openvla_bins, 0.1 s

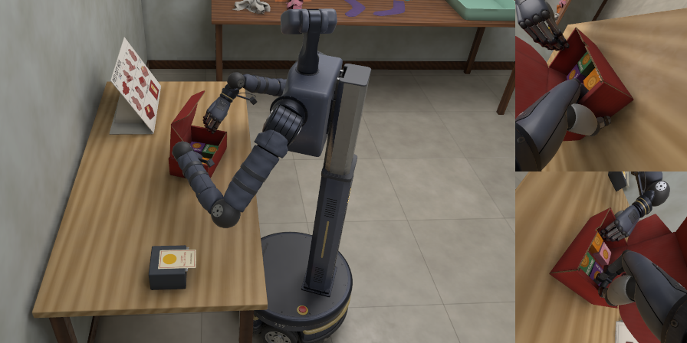R -187 -178 2129, -42 63 65, -28 59 -76, 0, tips 5 42 122, 22 54 127, 4 54 125, -13 47 122, -27 49 110. L -252 15 1999, -17 73 66, -29 60 -74, 3, tips 17 -36 125, 16 -54 125, 4 -54 124, -13 -54 121, -27 -53 110. Base. Camera 2069, 4 -78 -62

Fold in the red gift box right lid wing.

128 128 128 128 128 128 0 128 128 128 128 128 128 128 128 128 128 128 128 128 128 128 128 131 131 128 128 129 0 128 128 128 128 128 128 128 128 128 128 128 128 128 128 128 128 128 128
